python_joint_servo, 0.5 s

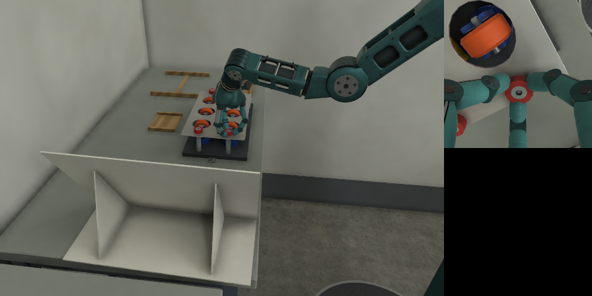R joints -35 35 64 -32 -74 -126, 545 261 98, -1 0 -100, -96 30 1, 21, tips 0 -18 151, 16 9 151, -17 10 152. Torso joints 811. Base. Camera -176 830 632, 67 -50 -55, -60 -80 1
arm.servo_j([-0.615, 0.609, 1.113, -0.552, -1.299, -2.192])
arm.gripper.move(0.021)
arm.move_thumb(0.000, -0.018, 0.151)
arm.move_index(0.016, 0.009, 0.151)
arm.move_middle(-0.017, 0.010, 0.152)
torso.move(0.811)
base.move(0.000, 0.000, 0.000)

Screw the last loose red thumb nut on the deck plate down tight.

arm.servo_j([-0.644, 0.837, 0.669, -0.694, -1.587, -1.450])
arm.move_thumb(0.000, 0.010, 0.133)
arm.move_index(-0.018, -0.011, 0.123)
arm.move_middle(0.020, -0.012, 0.120)
